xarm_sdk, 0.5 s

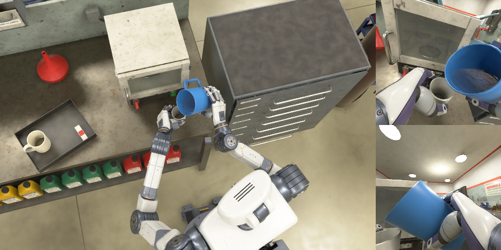R 570 -194 208, 93 13 -35, 36 -53 76, 96, tips 15 -15 122, 21 98 125, 3 97 126, -13 98 122, -27 97 106. L 577 -78 159, 4 -77 -64, -100 -4 -1, 51, tips 15 -13 124, 21 -79 125, 4 -79 125, -12 -73 122, -28 -74 109. Base. Camera 40 275 1794, 27 -21 -94, -54 -84 3
right.set_servo_cartesian([569.8, -194.1, 208.1, 114.4, -33.0, 84.3])
right.set_gripper_position(850)
right.move_thumb(14.6, -14.6, 121.9)
right.move_index(21.1, 98.1, 125.2)
right.move_middle(3.5, 97.5, 125.8)
right.move_ring(-12.6, 98.1, 121.7)
right.move_little(-27.4, 96.9, 106.1)
left.set_servo_cartesian([577.3, -78.0, 158.7, -179.4, -50.2, -88.0])
left.set_gripper_position(452)
left.move_thumb(14.9, -12.6, 124.3)
left.move_index(21.2, -78.8, 125.4)
left.move_middle(4.2, -78.6, 125.2)
left.move_ring(-12.0, -73.5, 121.5)
left.move_little(-27.6, -74.2, 109.2)
base.move(0.0, 0.0, 0.0)

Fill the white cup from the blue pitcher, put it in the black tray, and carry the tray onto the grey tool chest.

right.set_servo_cartesian([568.8, -193.8, 219.0, 113.8, -25.3, 84.5])
right.set_gripper_position(729)
right.move_thumb(15.9, 25.8, 126.4)
right.move_index(20.8, 76.3, 126.9)
right.move_middle(4.4, 76.7, 123.9)
right.move_ring(-12.5, 94.5, 122.1)
right.move_little(-27.3, 97.1, 106.5)
left.set_servo_cartesian([576.5, -78.0, 159.3, -179.4, -50.2, -88.1])
left.set_gripper_position(321)
left.move_thumb(16.3, -37.7, 120.2)
left.move_index(20.6, -65.1, 123.3)
left.move_middle(4.6, -68.7, 122.6)
left.move_ring(-12.5, -71.7, 121.2)
left.move_little(-27.6, -74.0, 109.2)
base.move(-0.2, 0.0, 0.0)
